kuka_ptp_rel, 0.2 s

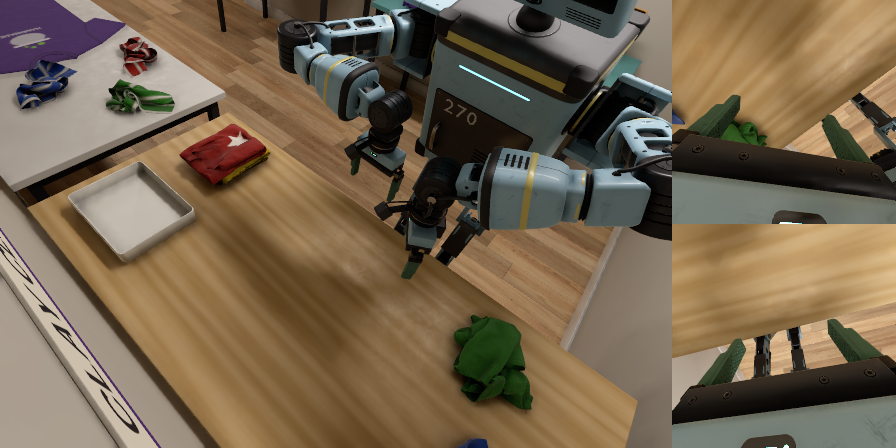R joints 101 34 -90 125 -94 90 -89, 349 -105 215, -1 0 -100, 0 -100 0, 110. L joints 123 22 -116 101 104 -68 18, 449 82 217, -1 -1 -100, -82 -57 1, 110. Torso joints 484. Base. Camera 918 230 844, -50 -38 -78, -69 72 10

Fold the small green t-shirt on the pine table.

R: PTP_REL {A1 0.01, A2 -0.07, A3 0.00, A4 -0.02, A5 0.01, A6 0.02, A7 0.05}
L: PTP_REL {A1 0.01, A2 0.07, A3 -0.01, A4 0.05, A5 -0.02, A6 0.02, A7 -0.01}
SET_base({forward -0.9, left 27.9, turn_left -0.08})
